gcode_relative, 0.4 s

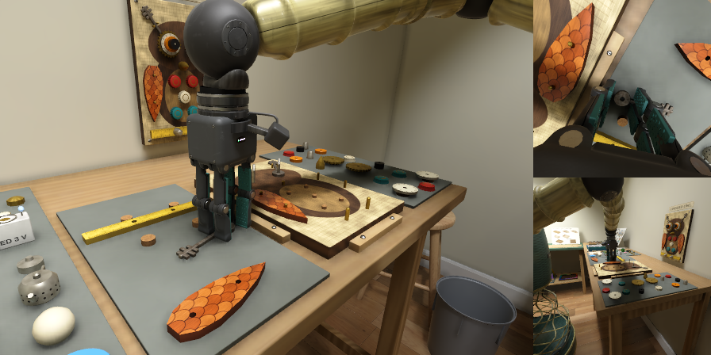R 611 -20 805, 0 0 -100, -27 96 0, 34. Camera 288 202 1008, 69 -64 -34, -67 -74 3

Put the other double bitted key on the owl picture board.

G91 G1 X0.5 Y0.8 Z-0.2 A0.5 B-0.2 C0.0 S0.0
